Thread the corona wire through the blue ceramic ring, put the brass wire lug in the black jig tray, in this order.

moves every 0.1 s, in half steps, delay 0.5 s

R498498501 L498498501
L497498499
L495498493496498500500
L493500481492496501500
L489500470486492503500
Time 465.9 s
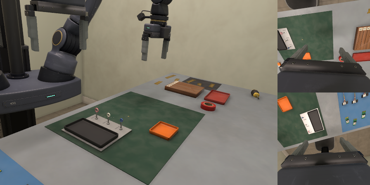C520 R450520372500600500430500429110e373455385 L516533443500600500570500571110e456455489

L487500458482490503500
L485498448476486505500
L485494435470482507500
L484490427467478508500
L483484419461474510500
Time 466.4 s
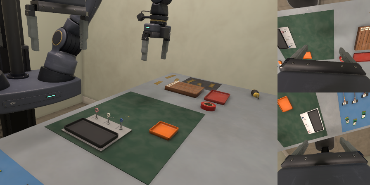C520 R450520372500600500430500429110e374455385 L515534440499600496569504573110e456455489

L483478415458470513500
L486470411455464517500e499498496
L491460412455460521500
L495452412453456524500
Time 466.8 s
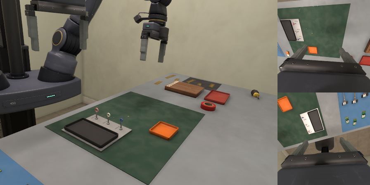C520 R450520372500600500430500429110e374455385 L512533427496597477559521578110e456455489

L503446416451450529500
L513442427452446533500
L521440437453444539500
L530442448454442543500e499500496
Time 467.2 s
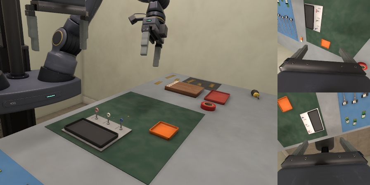C520 R451520372500600500430500429110e374455385 L509529411495587451539547579110e456455489

L537450463455438546500e496498495
L543458478459436549500
L547470493461436555500
L547486506464436558500
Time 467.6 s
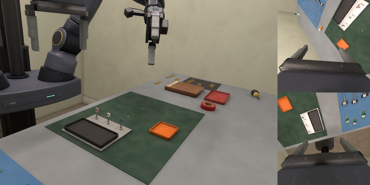C520 R450520372500600500430500429110e374455385 L511517391503561421491579561110e456455490

L545502517467436561500
L539516526470438562500
L537536535474436563500
L534560545482436562500
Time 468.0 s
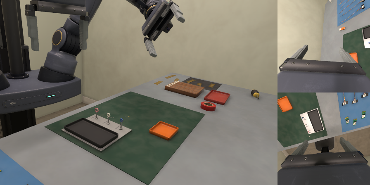C520 R450520372500600500430500429110e374455385 L518508384522541411447581524110e455454489

L526580552491436561500e506504481
L513590557496438559500e506504476
L493594556498440558500e511504477
L478596551501442559500e514508475
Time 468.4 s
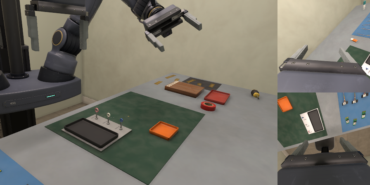C520 R450520372500600500430500429110e374455385 L528508387546536419416547474110e456455490

L458598520502448557500e523514464
L449584483500460545500e530520455
L454564462499472532500e530522455
L459550458500478523500e528524455
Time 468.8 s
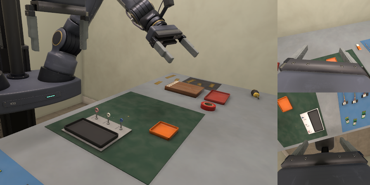C520 R450520372500600500430500429110e374455385 L534527399559559444430502428110e457456486

L465540464500482517500e522522462
L467534469500486513500e518518468
L472526476500488511500e514516474
L480518482498490507500e510512481
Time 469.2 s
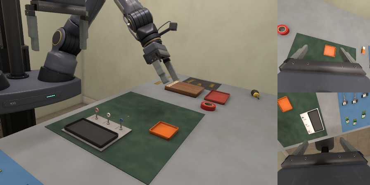C520 R451520372500600500430500429110e374455385 L527545402550578463460483410110e461458480

L485512488500494504500
L492506495
hold
L498498501500500500500
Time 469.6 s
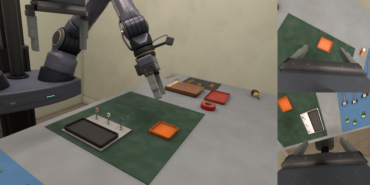C520 R450520372500600500430500429110e373455385 L519555394542585470477478405110e466463471

hold
hold
hold
hold
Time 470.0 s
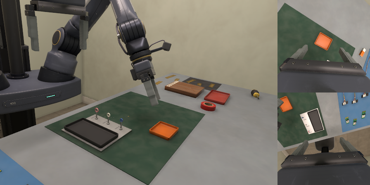C520 R450520372500600500430500429110e373455385 L516559391541587472483477404110e467464468

L496498501
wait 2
R500504500497494497460 L494500502501498502460
R506510498495486493460 L489502504502494506460
R514518497492476490460 L479506508503490509460
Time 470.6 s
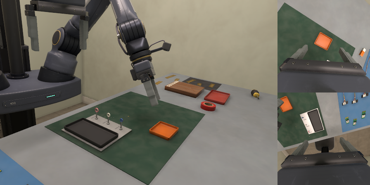C520 R450520372500600500430500429110e373455385 L516559391540587472483477404110e467464468

R522526496490466485500 L473510512504488511500
R529532498489458481460 L465514515506486515500
R533536496487452477460 L461514515506482517500
R537538495488450474460 L461516515507482519500
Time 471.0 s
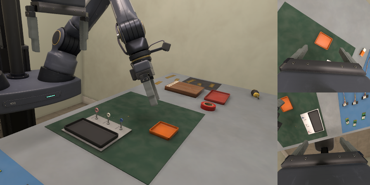C520 R451521371502600498433500425110e373454385 L515559392539588473485478404110e467464468

R538538499491448471460 L459516515507482519460
R537538501496448472466 L459516517507480519460
R535538502498448471500 L459516517507480519460
R535536502500448470500 L461516516505482519462
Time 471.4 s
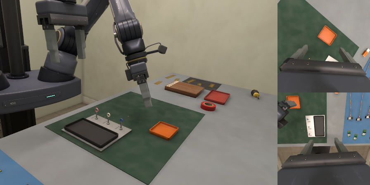C520 R458529370517598492459500409065e372455384 L509562395532593481498481402096e467464467

R536538504504446471500 L459516515505480519500
R534536505507448472500 L457516516507480519500
R532536505509450473500 L459516515507482519500
R531536508512450474500 L464514513506484517500
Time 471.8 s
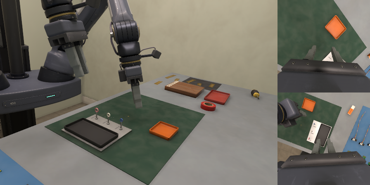C520 R465536370536593497492500400017e370456379 L501565398523597489513486402046e467465467

R531536508514448475500 L470510511505486513500
R530536506516446475500 L477506508503490509500
R525534505517448477500 L485504506503494508500
R522530507518456480500 L491502503
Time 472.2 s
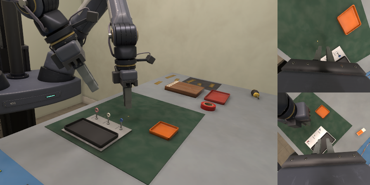C520 R474546371553582520536500407017e370467362 L492570402508600497530494405015e468466465

R517526506518460485500
R513518506511472490500
R508510505506482493500
R501504504503492497500
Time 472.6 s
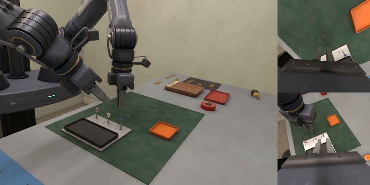C520 R481553372553569550569500427017e374490345 L487571404500600500538500407015e469467465

R499500503
hold
hold
hold
